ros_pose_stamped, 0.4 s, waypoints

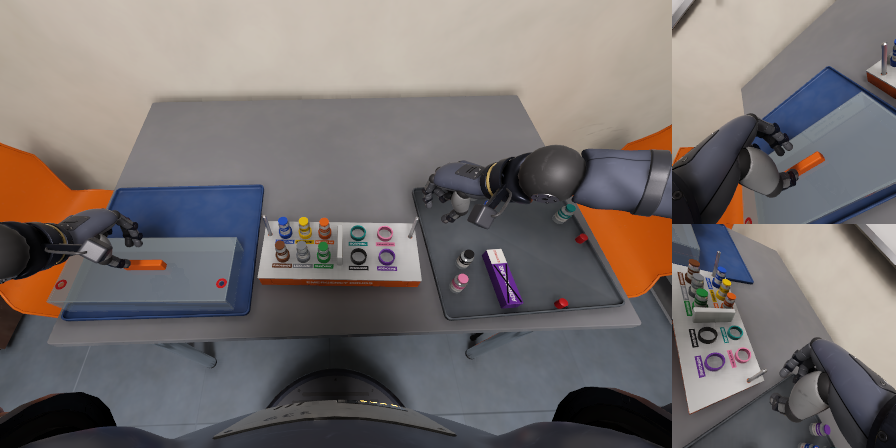R 463 -201 879, 3 1 -100, 78 62 3, 14, tips 15 26 124, 15 67 126, 6 43 74, -10 40 66, -22 39 60. L 385 379 866, 0 0 -100, -100 0 0, 26, tips 15 -26 124, 24 -67 125, 7 -67 126, -10 -40 66, -21 -39 60. Base. Head -1 58. Camera 119 -1 1376, 53 0 -85, -1 -100 0
right_pose: {position: {x: 0.4627, y: -0.2013, z: 0.8792}, orientation: {x: 0.436, y: 0.900, z: 0.011, w: 0.011}}
right_gripper: {position: 0.0143}
right_thumb: {thumb_x: 0.0150, thumb_y: 0.0260, thumb_z: 0.1240}
right_index: {index_x: 0.0152, index_y: 0.0674, index_z: 0.1257}
right_middle: {middle_x: 0.0060, middle_y: 0.0432, middle_z: 0.0742}
right_ring: {ring_x: -0.0101, ring_y: 0.0404, ring_z: 0.0661}
right_little: {little_x: -0.0216, little_y: 0.0390, little_z: 0.0598}
left_pose: {position: {x: 0.3854, y: 0.3786, z: 0.8655}, orientation: {x: 0.706, y: -0.708, z: 0.000, w: 0.000}}
left_gripper: {position: 0.0259}
left_thumb: {thumb_x: 0.0152, thumb_y: -0.0261, thumb_z: 0.1245}
left_index: {index_x: 0.0241, index_y: -0.0668, index_z: 0.1254}
left_middle: {middle_x: 0.0069, middle_y: -0.0671, middle_z: 0.1255}
left_ring: {ring_x: -0.0098, ring_y: -0.0400, ring_z: 0.0656}
left_little: {little_x: -0.0214, little_y: -0.0388, little_z: 0.0595}
base: {forward: 0.0000, left: 0.0000, turn_left: 0.000}
head: {pan: -0.009, tilt: 1.008}

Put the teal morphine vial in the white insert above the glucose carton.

right_pose: {position: {x: 0.4923, y: -0.3468, z: 0.8578}, orientation: {x: 0.436, y: 0.900, z: 0.005, w: 0.008}}
right_thumb: {thumb_x: 0.0148, thumb_y: 0.0258, thumb_z: 0.1240}
right_index: {index_x: 0.0150, index_y: 0.0669, index_z: 0.1257}
right_middle: {middle_x: 0.0060, middle_y: 0.0433, middle_z: 0.0745}
right_ring: {ring_x: -0.0101, ring_y: 0.0405, ring_z: 0.0662}
right_little: {little_x: -0.0215, little_y: 0.0396, little_z: 0.0592}
left_pose: {position: {x: 0.3854, y: 0.3788, z: 0.8652}, orientation: {x: 0.706, y: -0.708, z: 0.000, w: 0.000}}
left_thumb: {thumb_x: 0.0154, thumb_y: -0.0255, thumb_z: 0.1245}
left_index: {index_x: 0.0241, index_y: -0.0669, index_z: 0.1254}
left_middle: {middle_x: 0.0068, middle_y: -0.0668, middle_z: 0.1256}
left_ring: {ring_x: -0.0098, ring_y: -0.0401, ring_z: 0.0658}
left_little: {little_x: -0.0212, little_y: -0.0388, little_z: 0.0595}
head: {pan: -0.011, tilt: 1.008}
